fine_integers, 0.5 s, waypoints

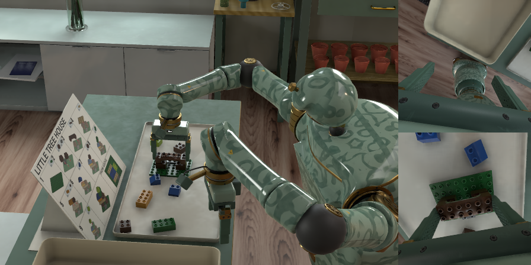R 484 -446 842, 0 0 -100, 96 -28 0, 94. L 462 164 1059, 0 0 -100, 0 -100 0, 110. Base. Camera 720 1307 2002, -16 -84 -52, -98 18 1
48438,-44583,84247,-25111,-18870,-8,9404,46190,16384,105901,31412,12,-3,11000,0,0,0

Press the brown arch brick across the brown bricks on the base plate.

48400,-44659,83285,-25114,-18857,-3,8412,46226,16365,105880,31414,12,0,11000,-13,15,0
